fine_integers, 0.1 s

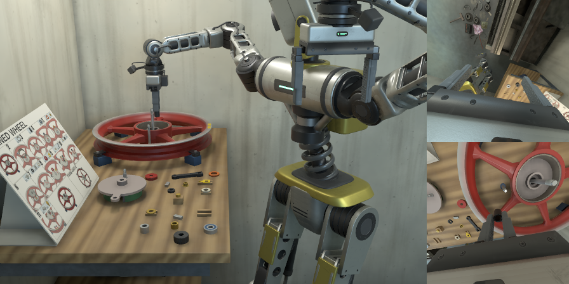R 213 -573 202, 0 0 -100, -57 -82 -1, 18. L 340 350 433, 0 0 -100, 89 -46 0, 110. Base. Camera 939 884 616, -52 -79 -32, -83 56 -1
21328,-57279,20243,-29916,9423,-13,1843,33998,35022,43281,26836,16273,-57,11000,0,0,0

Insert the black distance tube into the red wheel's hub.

19710,-62039,21389,-29972,9429,8,0,34008,35013,43286,26842,16275,-53,11000,-10,0,0
